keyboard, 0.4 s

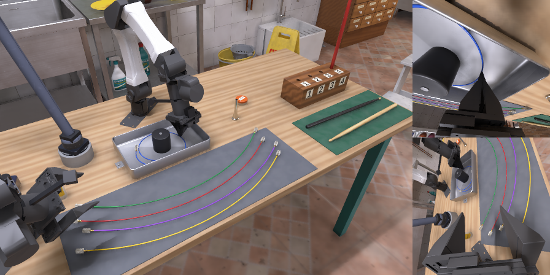R -271 537 472, 42 60 68, 56 42 -72, 75. L -93 673 845, 17 97 -18, 70 1 72, 0. Camera 695, 0 63 77, 100 0 0

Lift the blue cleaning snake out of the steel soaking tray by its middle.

L> a11 r88 s32 k7 e2 l5
